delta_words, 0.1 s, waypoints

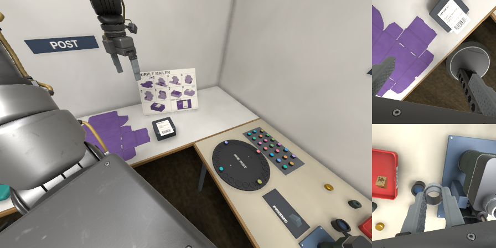R 586 450 -58, 1 100 1, -73 1 -69, 24. L -228 195 493, 0 100 0, 80 0 -60, 110. Base. Head 37 44. Camera 1464, 0 69 72, 100 0 0

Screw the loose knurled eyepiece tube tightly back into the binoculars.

R left 51 up 61 away 13 ccw 15 close 24 L left 1 B500500500
